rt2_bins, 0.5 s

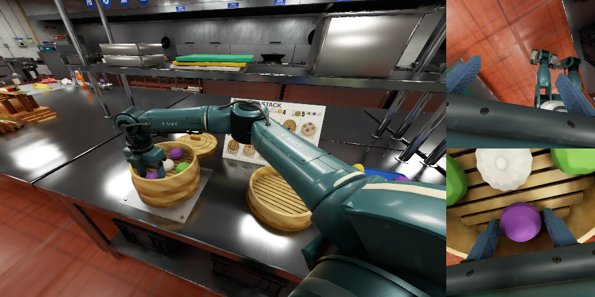R 548 -44 909, 0 0 -100, -75 -66 0, 64. L 372 403 1208, 0 0 -100, 0 -100 0, 110. Base. Head -32 34. Camera 105 -47 1283, 70 -44 -56, -53 -85 0

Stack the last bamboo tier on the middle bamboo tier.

0 128 127 146 128 128 128 97 128 128 128 128 128 128 0 128 128 128 128 128
